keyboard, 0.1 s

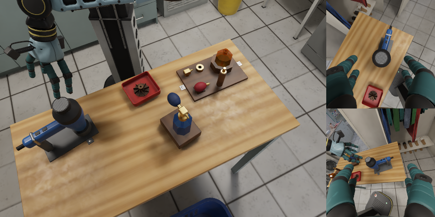R -605 413 459, 52 60 -61, -86 34 -39, 112, tips 19 -66 131, 19 66 131, -19 66 131, -19 -66 131. L -335 516 360, -24 91 -35, -78 4 63, 99, tips 18 58 131, 19 -58 131, -19 -58 131, -19 58 131. Base. Camera 824, -3 89 46, 100 4 0

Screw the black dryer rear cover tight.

esc
